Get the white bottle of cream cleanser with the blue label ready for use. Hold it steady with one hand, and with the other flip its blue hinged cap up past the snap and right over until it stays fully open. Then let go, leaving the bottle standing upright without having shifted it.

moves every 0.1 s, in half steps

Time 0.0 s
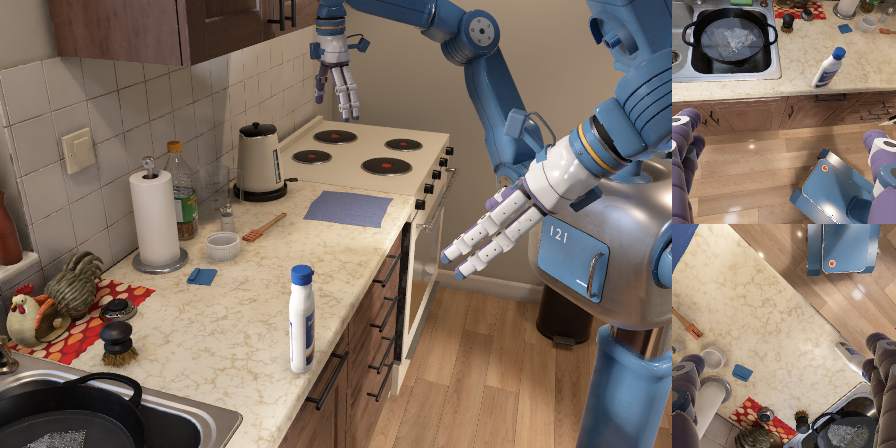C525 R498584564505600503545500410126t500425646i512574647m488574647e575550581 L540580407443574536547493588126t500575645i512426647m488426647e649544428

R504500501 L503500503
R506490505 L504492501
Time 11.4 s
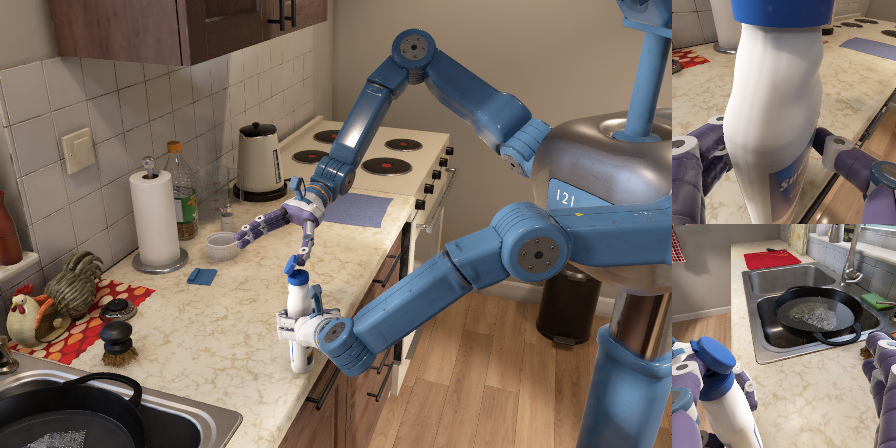C525 R468639507449535421416500555126t500427646i512574647m488574647e547562593 L483670495464534587592499539041t500529645i512472646m488469646e575602451

R466478505t500498499
R461484505
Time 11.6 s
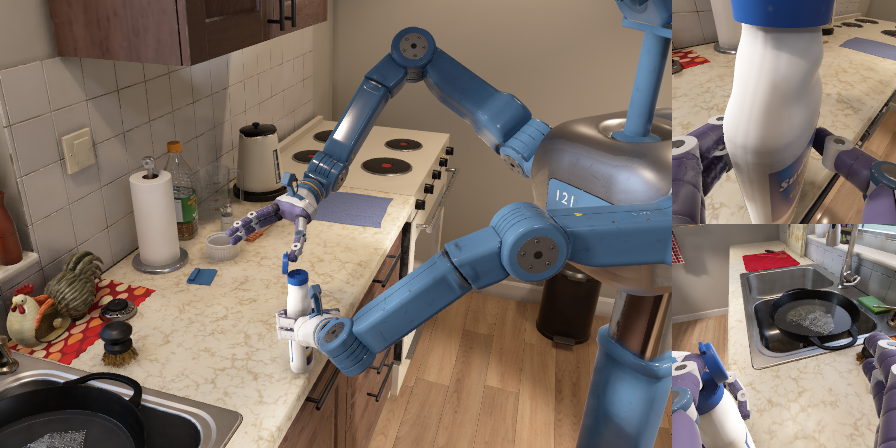C525 R464637507449535421416500555126t500425646i512574647m488574647e547560591 L483670495464534587592499539041t500529645i512472646m488469646e575602451

R461496505
R465506506
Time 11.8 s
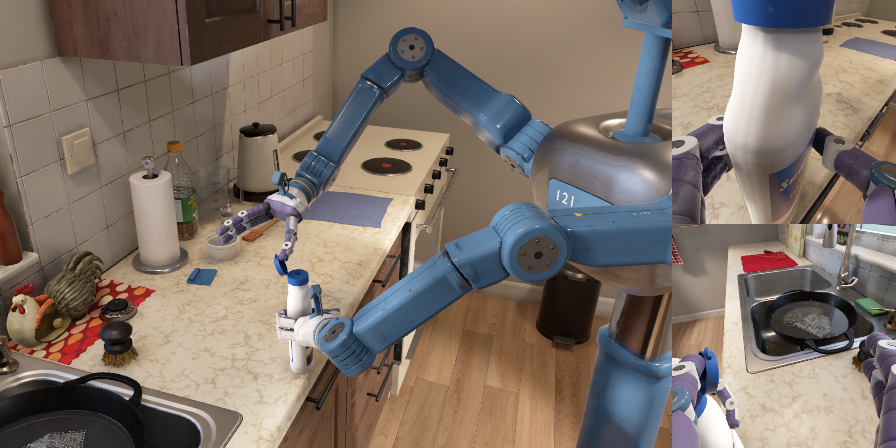C525 R459637507449535421416500555126t500425646i512574647m488574647e545560587 L483670495463534587592499539041t500529645i512472646m488469646e575602451

R472514507
R479514508
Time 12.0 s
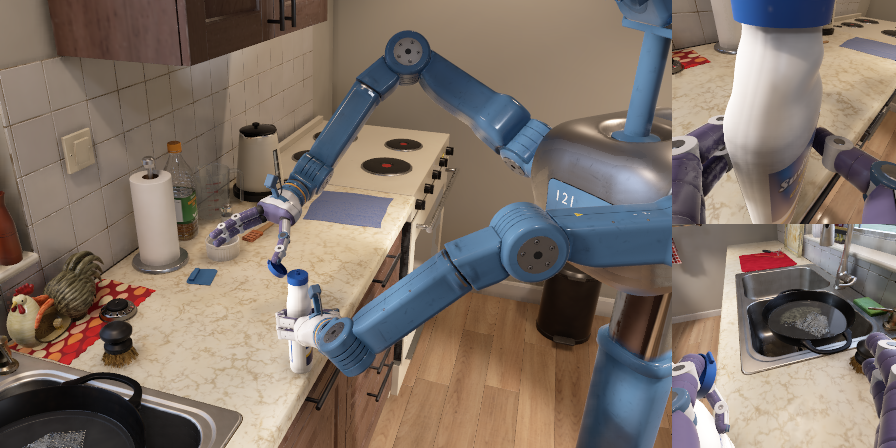C525 R456638507449535421416500555126t500425645i512574647m488574647e543560583 L483670495463534586592499539041t500529645i512472646m488469646e575602451

R491510508
R500500508
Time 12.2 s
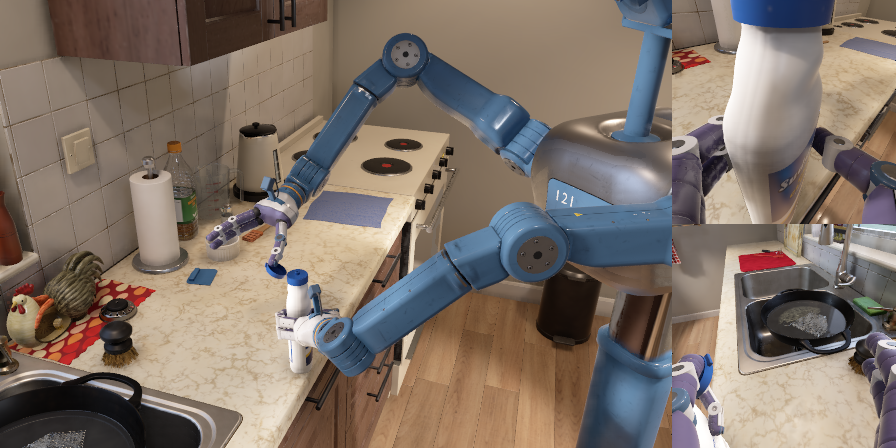C525 R455639507449534421416500555126t500424645i512574647m488574647e542561582 L483670495463534586592499539041t500529645i512472646m488469646e575602451

R517484507
R536468511
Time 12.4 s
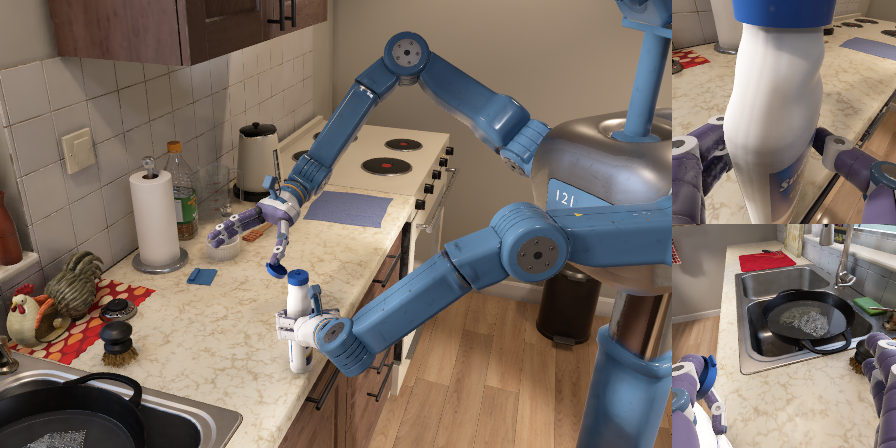C525 R457638506449535421416500555126t500424645i512574647m488574647e542561583 L483670495464534587592499539041t500529645i512472646m488469646e575602451

R562460512
R583464515
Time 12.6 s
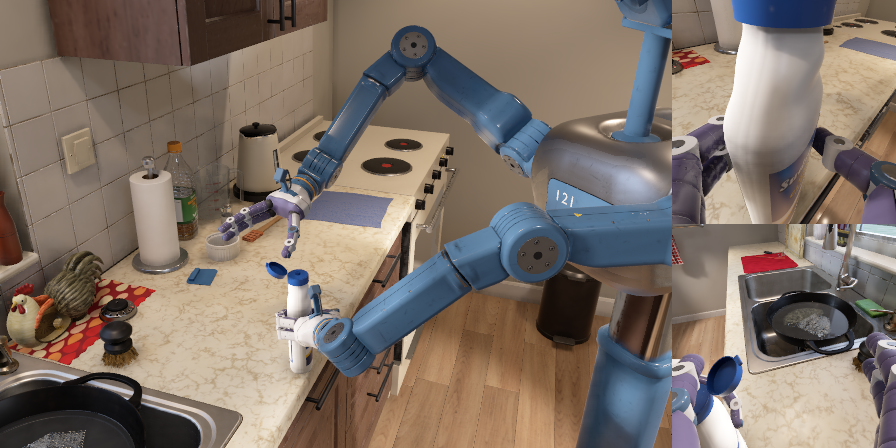C525 R462635507449535422416500555126t500424645i512574647m488574647e547559588 L483670495464534587592499539041t500529645i512472646m488469646e575602451

R592476517
R585486519
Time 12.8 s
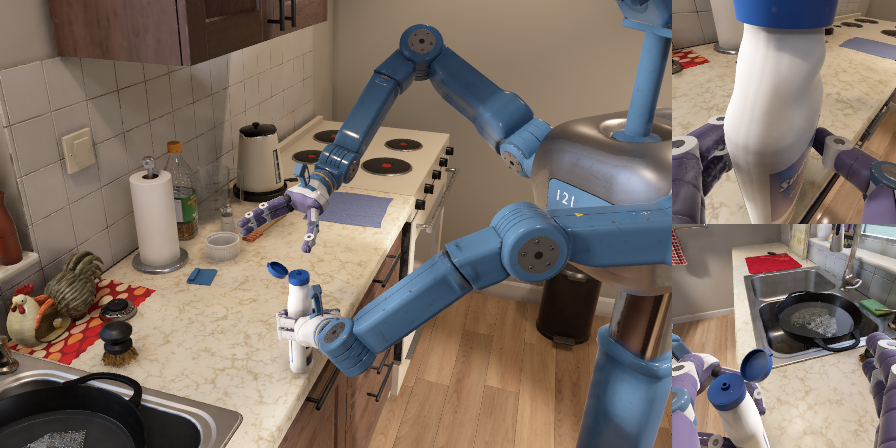C525 R473632507449534421416500555126t500424645i512574647m488574647e552560598 L483670495464534587592499539041t500529645i512472646m488469646e575602451

R565494518
R545498516
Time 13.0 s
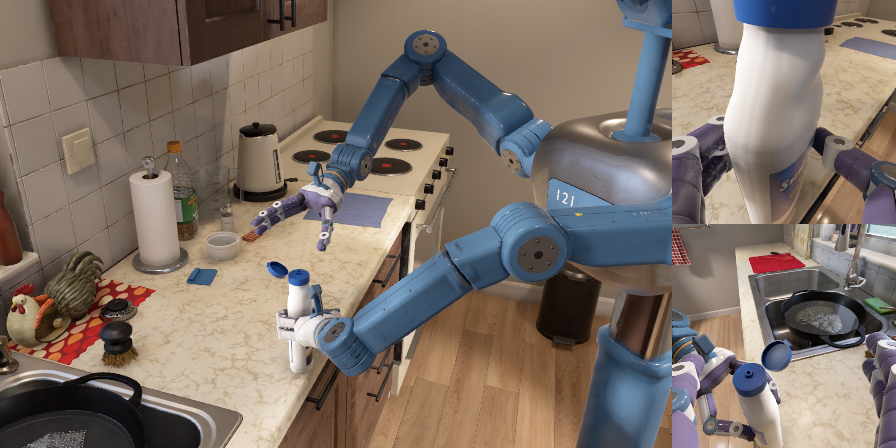C525 R478631507449534421416500554126t500424645i512574647m488574647e556564606 L483670495463534587592500539041t500529645i512472646m488469646e575602451

R525500514
hold
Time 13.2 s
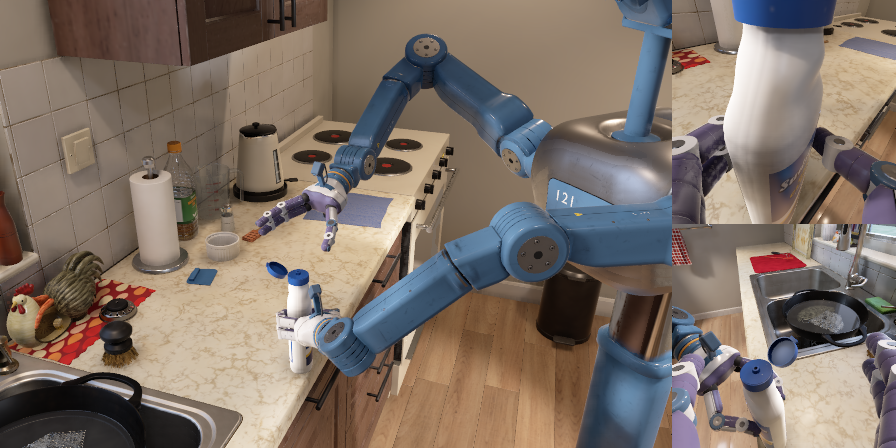C525 R480632507449534421416500554126t500424645i512574647m488574647e557567609 L483670495463534587592499539041t500529645i512472646m488469646e575602451

hold
hold
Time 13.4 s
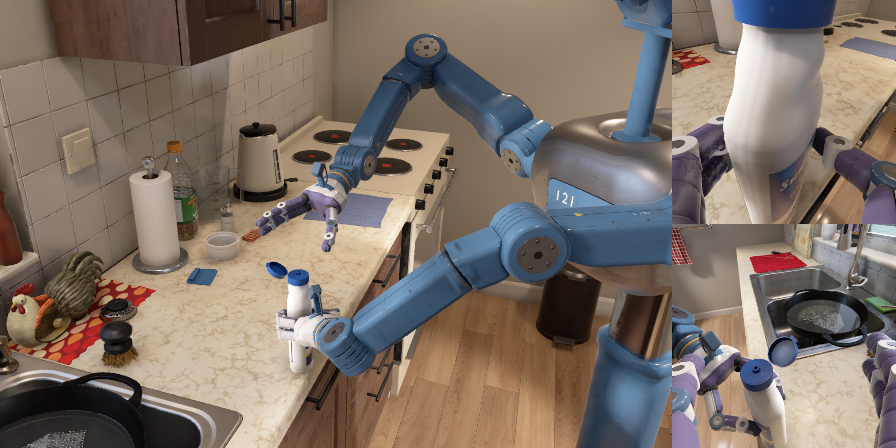C525 R480632507449535421416500554126t500424645i512574647m488574647e557567609 L483670495463534587592499539041t500529645i512472646m488469646e575602451

Lt500486496i500511497m500512497
Lt500501500i500501500m500501500
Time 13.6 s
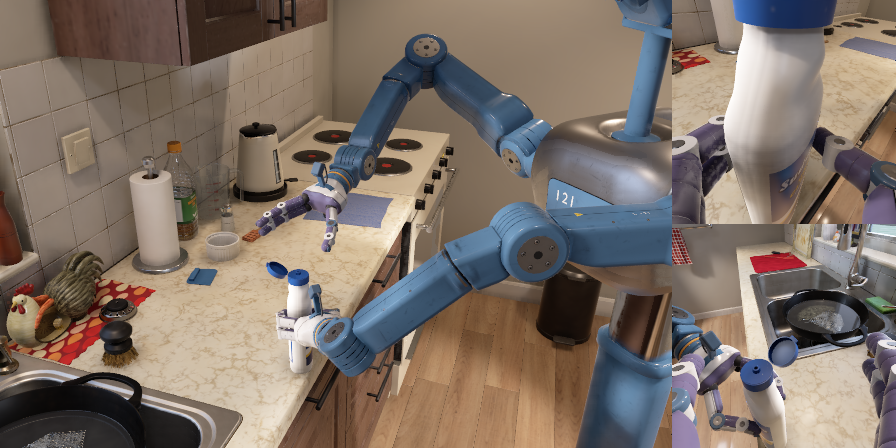C525 R480632507449535421416500554126t500424645i512574647m488574647e557567609 L483670495463534587592499539042t500530645i512472646m488469646e575602451

Lt500502500i500498500m500498500
Lt500503500i500496500m500496500
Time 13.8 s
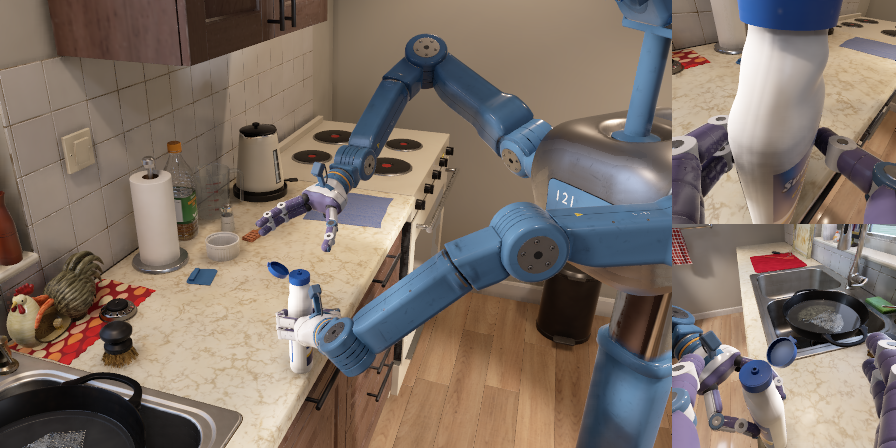C525 R480632507449535421416500554126t500424645i512574647m488574647e557567609 L483670495463534587592499539046t500532645i512471647m488468646e575602451

Lt500507500i500490500m500491500
Lt500508500i500490500
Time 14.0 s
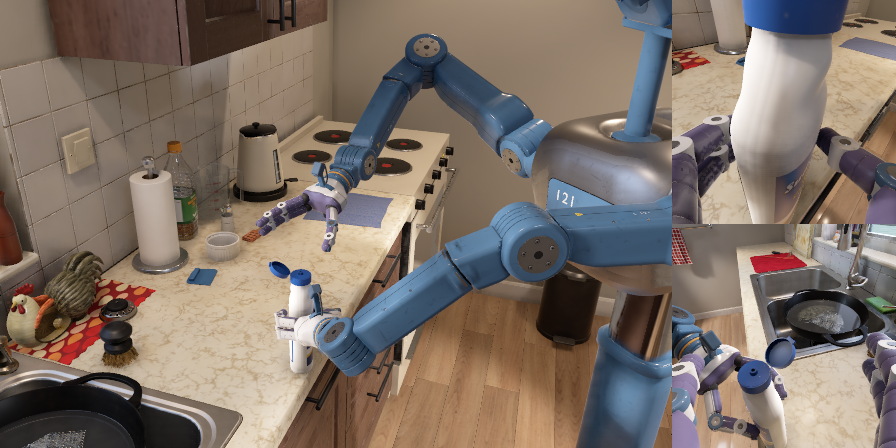C525 R480632507449535421416500554126t500424645i512574647m488574647e557567609 L483670495463534587592500539050t500534645i512468647m488465646e575602451

Lt500508500i500493500m500496500
Lt500503500i500497500
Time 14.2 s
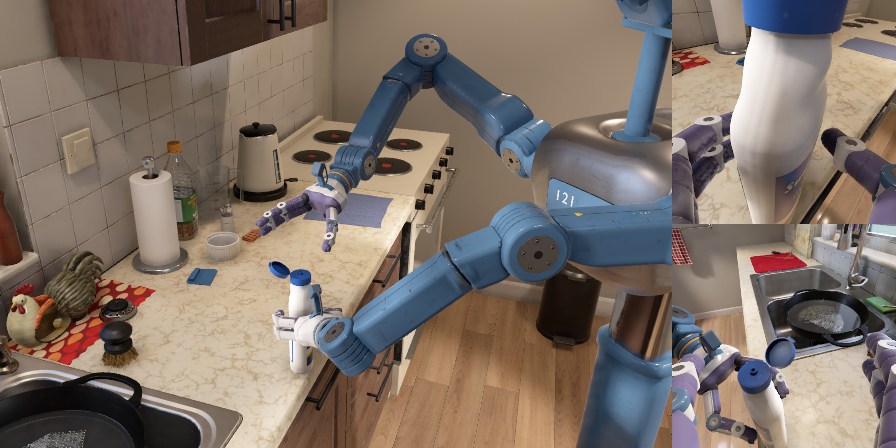C525 R480632507449535421416500554126t500424645i512574647m488574647e557567609 L483670495463534587592499539062t500540645i512462647m488461646e575602451

R505496518 L527502503t500511500i500489500m500490500
R503494521 L530498497t500521500i500478500m500479500
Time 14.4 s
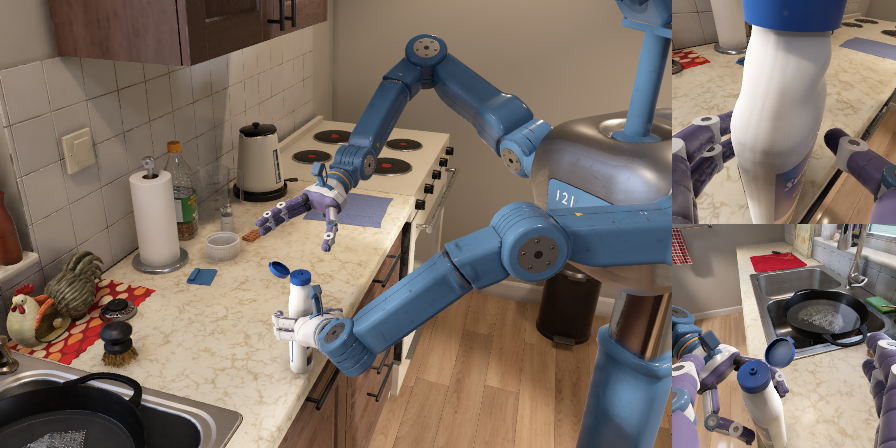C525 R480632508449535421416500554126t500424645i512574647m488574647e557567609 L483670494463534587592499539070t500545645i512457647m488457647e575602451

R496490529 L532492485t500531500i500467500m500468500
R489484536 L538488472t500524501i500477501m500477501
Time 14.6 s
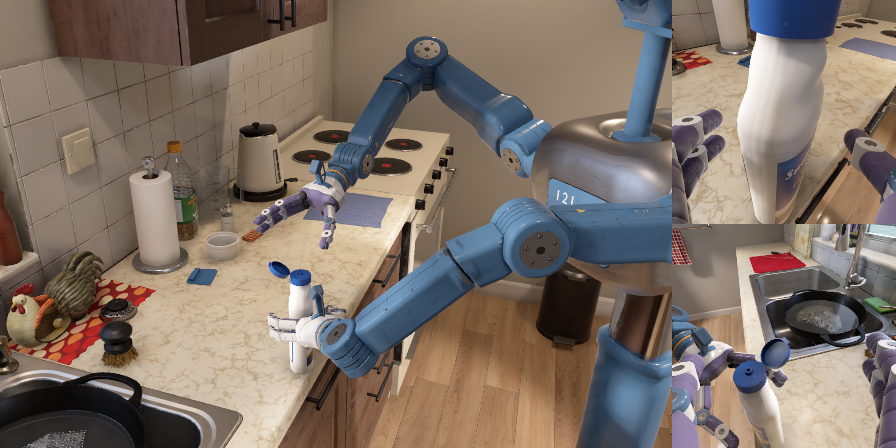C525 R478631509449535421416500554126t500424645i512574647m488574647e557568611 L484668492463534586592500539110t500564646i512436648m488437648e575600450

R483480543 L541482457501500499500t500515500i500487500m500487500
R483480546500506500500 L545478446i500494499m500493499
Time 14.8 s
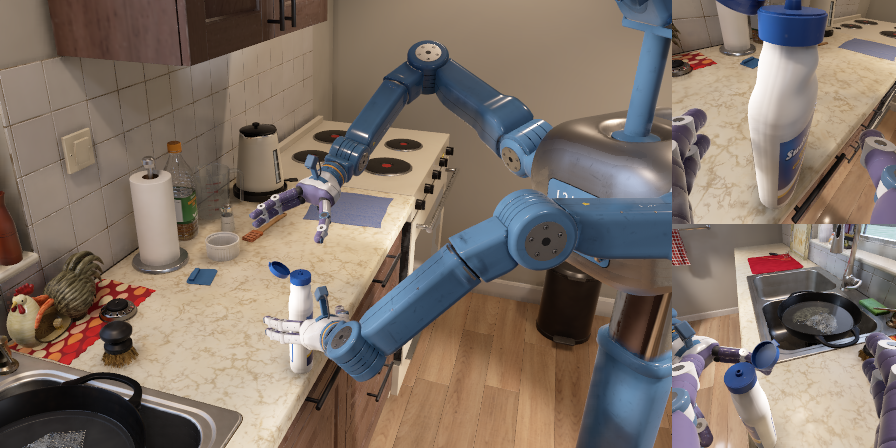C525 R476629512449534421416500555126t500424645i512574647m488574647e559571613 L486666486462534586592501540126t500573646i512430648m488430647e576596448

R482480548 L546474439t500504499m500496499
R483478549500504500500 L546474436500502497500t500502499
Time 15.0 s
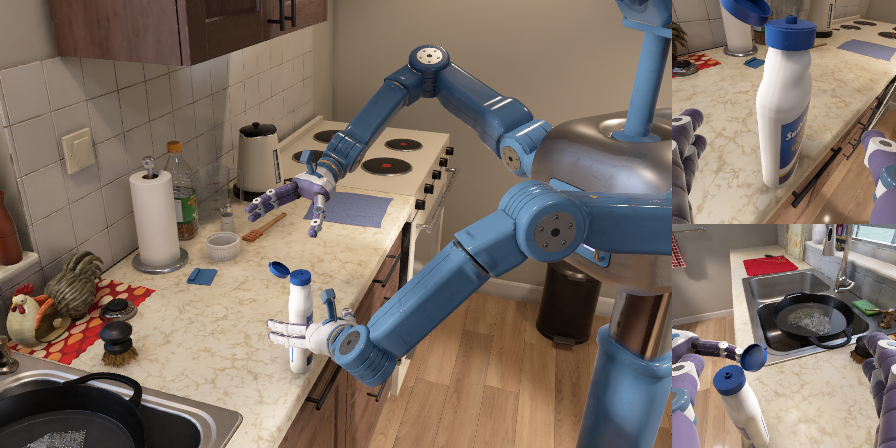C525 R473627515447534422417500556126t500424645i512574647m488574647e560574616 L489663480462534586592500540126t500575646i512427647m488427647e577591445

R484478550 L545474438t500501500
R491480549500498500500 L542476441
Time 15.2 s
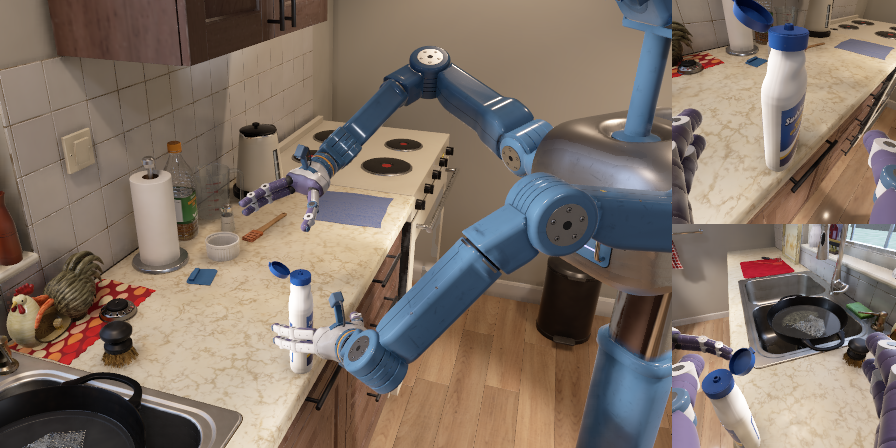C525 R470626517446533423418499557126t500424645i512574647m488574647e560575616 L492661474462534586592501540126t500575645i512426647m488426647e578586441

R500484545 L535480451
R507486541 L528486469
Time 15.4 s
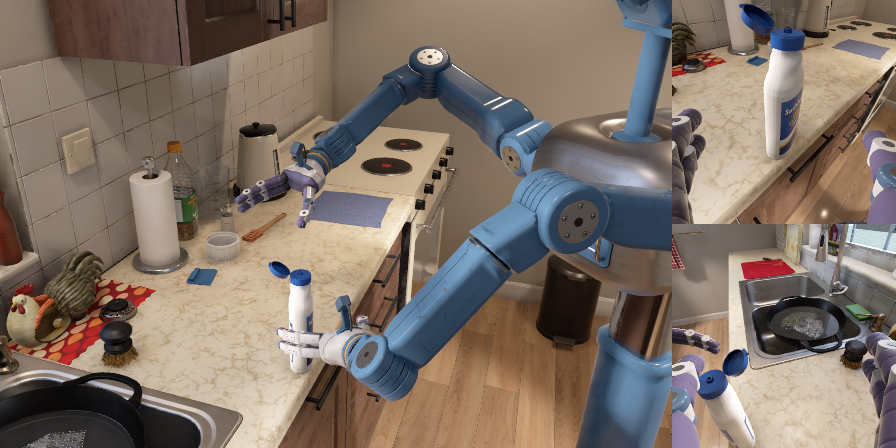C525 R468625519447533422417499556126t500424645i512574647m488574647e560575616 L495658467463534586592500540126t500575646i512426647m488426647e579583438

R513488536 L520492486
L513494498
